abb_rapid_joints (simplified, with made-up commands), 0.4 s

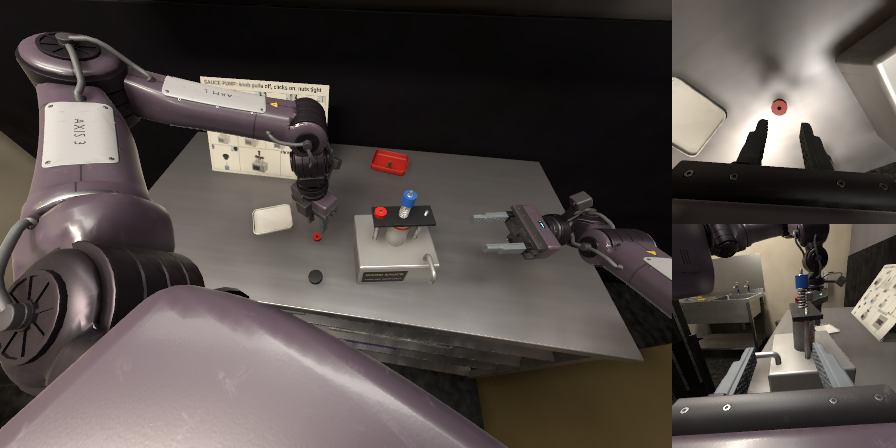R joints 78 30 -108 53 -2 98 -118, 529 -73 181, -55 83 -3, 83 55 0, 64. L joints 116 61 -129 116 -71 4 134, 416 288 89, 0 0 -100, -14 -99 0, 36. Torso joints 766. Base. Camera 119 40 608, 50 32 -81, 53 -85 0
T_ROB_R: MoveAbsJ [78.3,29.8,-108.3,53.1,-1.7,98.3,-118.0], v10, fine, tool0;
T_ROB_R: g_MoveTo 64.2;
T_ROB_L: MoveAbsJ [116.2,60.8,-128.5,116.3,-70.8,4.5,133.9], v10, fine, tool0;
T_ROB_L: g_MoveTo 36.1;
Set_torso [766.0];
Set_base [0.0,0.0,0.0];

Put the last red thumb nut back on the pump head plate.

T_ROB_L: MoveAbsJ [109.8,61.6,-127.3,114.2,-68.0,0.3,154.9], v100, fine, tool0;
